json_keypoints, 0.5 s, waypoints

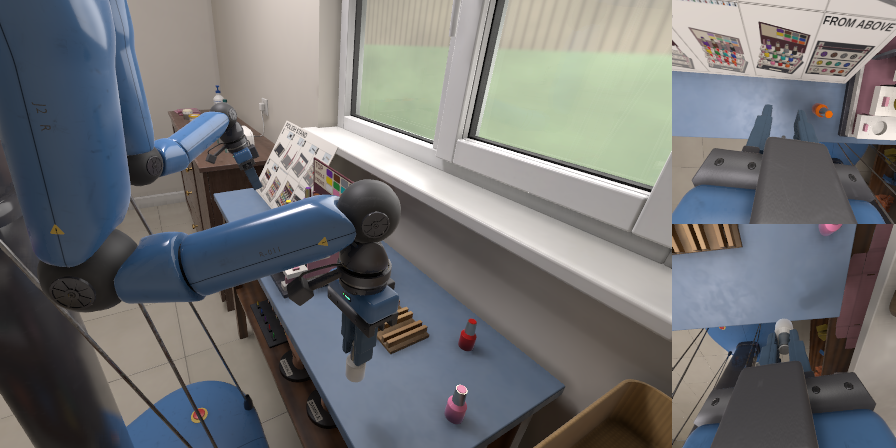R 323 -306 138, 0 -1 -100, 11 -99 1, 17. L 384 425 133, 34 -3 -94, -11 -99 0, 34. Base. Camera 112 -607 535, 43 78 -46, 88 -47 3
{"right": {"points": [322.9, -304.9, 258.3, 320.8, -287.7, 138.1, 324.7, -324.7, 138.5]}, "left": {"points": [342.9, 428.6, 245.5, 381.0, 398.1, 132.7, 386.7, 451.3, 132.9]}, "base": [0.0, 0.0, 0.000]}

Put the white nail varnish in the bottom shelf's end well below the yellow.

{"right": {"points": [300.0, -108.8, 268.5, 298.5, -98.9, 148.4, 300.7, -119.3, 148.5]}, "left": {"points": [343.0, 428.4, 245.6, 381.1, 397.9, 132.8, 386.8, 451.1, 133.0]}, "base": [0.1, -0.1, 0.000]}
